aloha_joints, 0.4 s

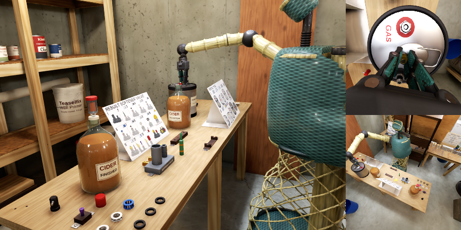R joints 119 23 53 67 -56 -80 -63, 931 -173 274, 0 0 -100, 100 9 0, 16. Torso joints 562. Base. Camera -308 1374 564, 64 -72 -27, -76 -65 -4
[2.071, 0.403, 0.929, 1.161, -0.974, -1.402, -1.107, 0.14, 0.562, 0.000, 0.000, 0.000]

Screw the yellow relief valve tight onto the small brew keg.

[2.127, 0.359, 0.801, 1.164, -0.860, -1.341, -0.286, 0.10, 0.562, 0.000, 0.000, 0.000]
